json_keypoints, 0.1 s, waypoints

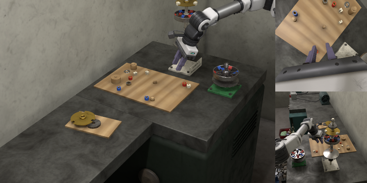R 773 -56 969, 39 -1 -92, 53 -82 23, 31. Base. Camera 464 1569 1856, 25 -82 -52, -96 -27 -3
{"arm": {"points": [726.3, -55.3, 1079.0, 759.6, -35.1, 962.6, 786.6, -77.0, 974.4]}, "base": [0.0, 0.0, 0.000]}

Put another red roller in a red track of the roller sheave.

{"arm": {"points": [766.7, -51.2, 1053.9, 814.1, -29.3, 942.9, 833.9, -75.2, 954.1]}, "base": [-0.4, -0.1, 0.000]}
